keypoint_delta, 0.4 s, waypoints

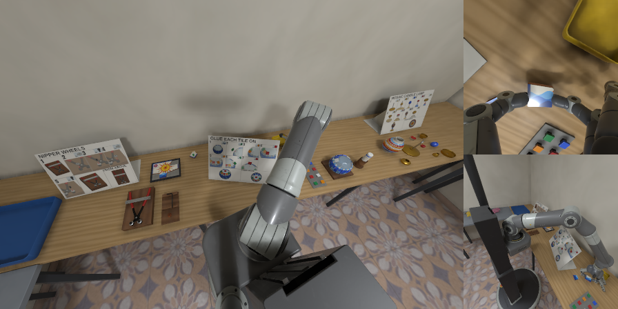R 400 891 678, 0 100 0, 73 0 68, 39, tips 0 -33 158, 30 119 162, 0 29 160, -30 116 164. Base. Head -25 53. Camera 922, 0 79 61, 100 0 0

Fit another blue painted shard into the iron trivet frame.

R496404476517502521494497500t500507497i500489508m500490496r500492505 B500500500 E501500
